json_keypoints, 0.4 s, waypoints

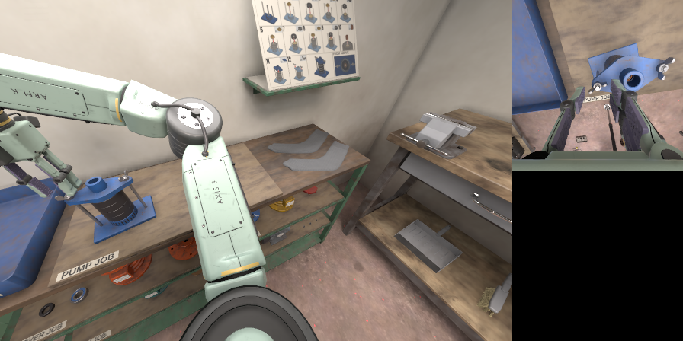R 544 426 195, 0 0 -100, 19 -98 0, 42. Base. Camera 239 -7 487, 74 -7 -67, -9 -100 0
{"arm": {"points": [543.5, 425.5, 315.4, 537.8, 456.1, 195.4, 549.8, 395.1, 195.4]}, "base": [0.0, 0.0, 0.000]}

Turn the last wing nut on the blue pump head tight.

{"arm": {"points": [543.5, 424.6, 301.2, 515.5, 436.7, 181.1, 572.2, 411.3, 181.4]}, "base": [-0.1, 0.0, 0.000]}
